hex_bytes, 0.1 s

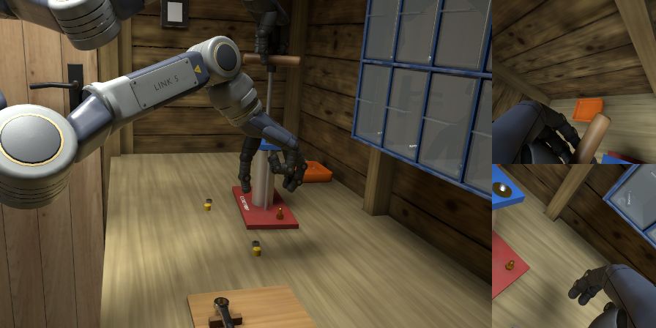R 53 244 734, 0 100 0, 94 0 34, 65, tips 15 7 124, 24 86 125, 6 87 125, -10 40 67, -22 39 60. L 55 38 954, 0 100 0, -59 0 -81, 20, tips 15 -25 124, 21 -65 124, 3 -54 126, -13 -54 122, -28 -57 109. Base. Camera 377, 1 27 96, 100 -5 0

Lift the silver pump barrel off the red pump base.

8008008008008008005348008008008008008008008008008008008008008008007FF8017C3800800800F2C800800800800800800800800800800800800800800800800800800
